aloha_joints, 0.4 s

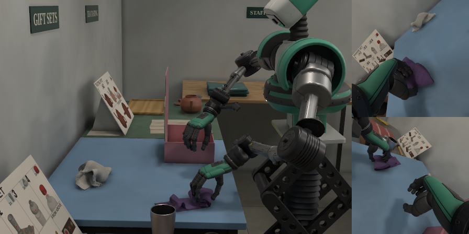R joints 57 74 -89 137 29 -35 40, 341 -107 117, 10 12 -99, 70 70 16, 37, tips 15 21 124, 21 73 125, 4 73 125, -12 74 122, -28 75 109. L joints 26 57 -80 132 -16 -76 91, 324 138 28, 17 2 -99, -98 -5 -17, 40, tips 15 -19 124, 21 -74 125, 4 -74 125, -13 -73 122, -27 -79 110. Torso joints 315. Base. Camera 408 1597 644, 1 -97 -23, -100 -2 2
[0.461, 0.999, -1.403, 2.297, -0.281, -1.321, 1.590, 0.41, 0.015, -0.019, 0.124, 0.021, -0.074, 0.125, 0.004, -0.074, 0.125, -0.013, -0.073, 0.122, -0.027, -0.079, 0.110, 0.992, 1.289, -1.547, 2.393, 0.513, -0.604, 0.705, 0.38, 0.015, 0.021, 0.124, 0.021, 0.073, 0.125, 0.004, 0.073, 0.125, -0.012, 0.074, 0.122, -0.028, 0.075, 0.109, 0.315, 0.000, 0.000, 0.000]

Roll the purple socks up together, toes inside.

[0.459, 0.998, -1.404, 2.293, -0.279, -1.318, 1.591, 0.30, 0.015, -0.024, 0.124, 0.021, -0.068, 0.125, 0.004, -0.066, 0.125, -0.013, -0.064, 0.122, -0.027, -0.074, 0.110, 0.992, 1.288, -1.547, 2.393, 0.514, -0.604, 0.704, 0.38, 0.015, 0.020, 0.125, 0.021, 0.073, 0.125, 0.004, 0.073, 0.125, -0.012, 0.074, 0.122, -0.028, 0.076, 0.109, 0.315, 0.000, 0.000, 0.000]
